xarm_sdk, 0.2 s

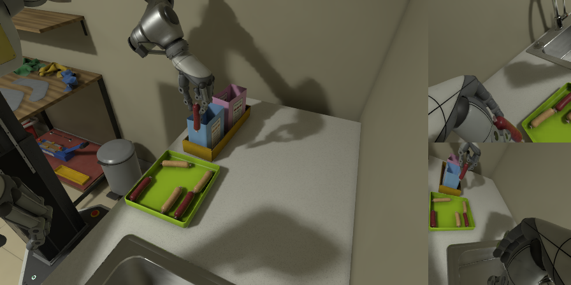R 579 -240 271, 0 0 -100, 70 71 0, 31, tips 15 27 134, 25 74 136, 6 74 135, -11 75 132. L 620 233 220, 0 -3 -100, -99 13 0, 9, tips 16 -33 134, 17 -68 135, 6 -47 77, -11 -44 68. Base. Camera 929 -298 607, -33 69 -64, 91 42 -1
right.set_servo_cartesian([579.3, -239.7, 271.0, -180.0, 0.2, 135.3])
right.set_gripper_position(252)
right.move_thumb(14.7, 27.3, 134.1)
right.move_index(24.6, 74.4, 135.7)
right.move_middle(6.4, 74.1, 135.0)
right.move_ring(-11.4, 74.8, 131.5)
left.set_servo_cartesian([620.0, 233.0, 220.1, -179.9, -1.7, -97.2])
left.set_gripper_position(70)
left.move_thumb(15.7, -33.2, 133.8)
left.move_index(16.6, -68.5, 135.1)
left.move_middle(6.5, -47.4, 77.0)
left.move_ring(-11.1, -43.8, 68.4)
base.move(0.0, 0.0, 0.0)

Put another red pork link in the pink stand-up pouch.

right.set_servo_cartesian([579.3, -239.1, 271.2, -180.0, 0.2, 135.3])
right.move_thumb(14.5, 27.6, 134.1)
right.move_index(24.6, 74.4, 135.6)
right.move_middle(6.4, 73.7, 135.0)
right.move_ring(-11.4, 74.3, 131.5)
left.set_servo_cartesian([620.8, 287.2, 227.4, -179.8, -1.6, -97.9])
left.set_gripper_position(53)
left.move_thumb(15.7, -35.0, 133.2)
left.move_index(16.5, -67.4, 134.7)
left.move_middle(6.4, -47.3, 76.8)
left.move_ring(-11.1, -43.8, 68.8)
base.move(0.0, 0.1, 0.0)
